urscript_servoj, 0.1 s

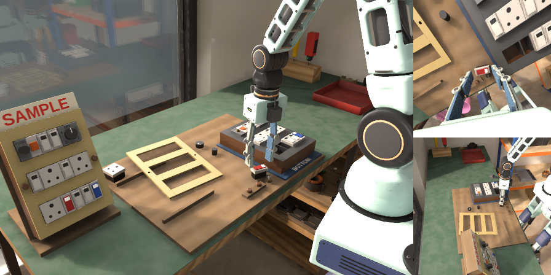R joints 19 17 -3 133 2 30 5, 346 -126 79, 0 0 -100, -47 -88 0, 54. Torso joints 385. Base. Camera -5 668 611, 48 -73 -49, -83 -56 2
servoj([0.3311, 0.2929, -0.0514, 2.3251, 0.0305, 0.5269, 0.0830])
rq_move(155)
set_torso([0.385])
set_base([0.000, 0.000, 0.0000])

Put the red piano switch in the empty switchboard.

servoj([0.3341, 0.3343, -0.0485, 2.3341, 0.0366, 0.4746, 0.0779])
